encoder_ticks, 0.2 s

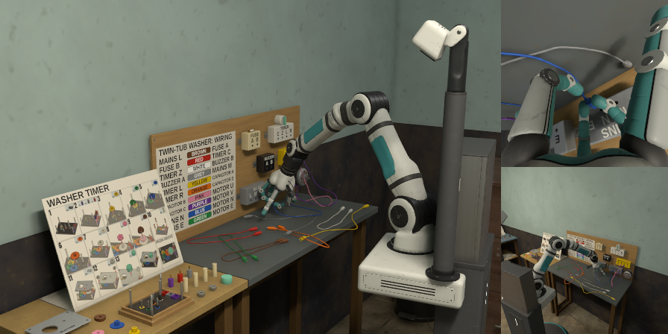R joints 31 28 96 18 32 -34, 654 -305 50, 45 -8 -89, 88 -15 46, 19, tips 0 -17 133, 113 -37 129, 11 15 133, -11 14 133, -109 -35 133. Torso joints 528. Base. Camera -268 1811 721, 42 -88 -22, -90 -43 0
2397,2368,3137,2250,2409,1659,19,0,-17,133,113,-37,129,11,15,133,-11,14,133,-109,-35,133,528,0,0,2048

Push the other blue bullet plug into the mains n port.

2397,2372,3130,2254,2415,1648,4,0,-17,133,113,-36,129,-4,12,124,5,13,125,-113,-36,129,528,0,0,2048
